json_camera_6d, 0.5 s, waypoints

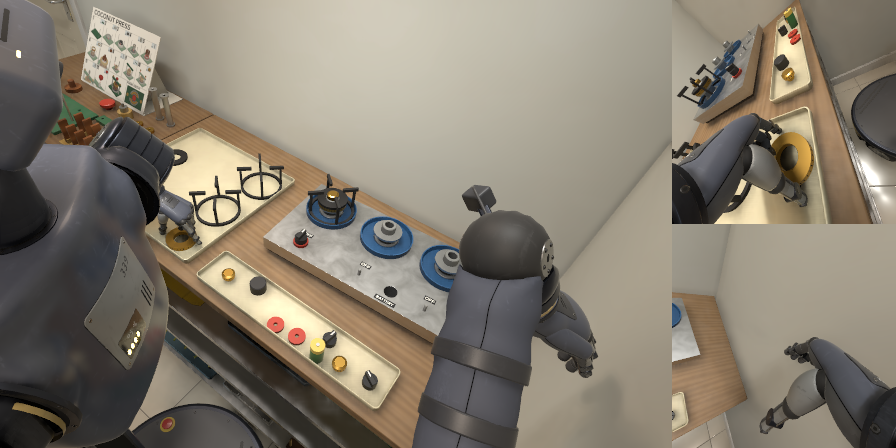R 230 153 499, -9 70 71, 99 2 11, 96, tips 15 -12 123, 21 106 124, 4 106 125, -13 107 122, -28 104 102. L -438 35 1115, -9 70 70, -96 -24 12, 68, tips 15 9 124, 15 -103 125, 6 -43 75, -10 -40 66, -21 -39 59. Base. Camera 871, 9 -70 -71
{"right": {"position": [0.230, 0.153, 0.499], "rotation": [-0.058, -0.711, 0.700, 0.994, 0.023, 0.105], "gripper": 0.096, "thumb": [0.015, -0.012, 0.123], "index": [0.021, 0.106, 0.124], "middle": [0.004, 0.106, 0.125], "ring": [-0.013, 0.107, 0.122], "little": [-0.028, 0.104, 0.102]}, "left": {"position": [-0.438, 0.035, 1.115], "rotation": [-0.258, 0.666, -0.700, -0.962, -0.244, 0.122], "gripper": 0.068, "thumb": [0.015, 0.009, 0.124], "index": [0.015, -0.103, 0.125], "middle": [0.006, -0.043, 0.075], "ring": [-0.010, -0.040, 0.066], "little": [-0.021, -0.039, 0.059]}, "base": [0.000, 0.000, 0.000]}

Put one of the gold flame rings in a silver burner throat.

{"right": {"position": [0.230, 0.153, 0.499], "rotation": [-0.058, -0.711, 0.700, 0.994, 0.023, 0.105], "gripper": 0.096, "thumb": [0.015, -0.012, 0.123], "index": [0.021, 0.106, 0.124], "middle": [0.004, 0.106, 0.125], "ring": [-0.013, 0.107, 0.122], "little": [-0.028, 0.104, 0.102]}, "left": {"position": [-0.437, 0.034, 1.115], "rotation": [-0.257, 0.666, -0.700, -0.962, -0.244, 0.121], "gripper": 0.057, "thumb": [0.015, 0.003, 0.124], "index": [0.015, -0.093, 0.126], "middle": [0.006, -0.043, 0.074], "ring": [-0.010, -0.040, 0.065], "little": [-0.022, -0.039, 0.059]}, "base": [0.000, 0.000, 0.000]}
